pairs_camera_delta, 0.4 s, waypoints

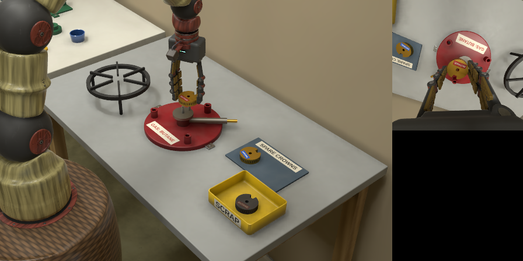R -22 -105 1668, 1 81 59, -90 -24 35, 57. Camera 1043, 0 -80 -60

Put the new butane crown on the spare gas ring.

position x=-19 y=+5 z=+28 rotation rx=+0.4 ry=+0.5 rz=+0.8 grip=-10
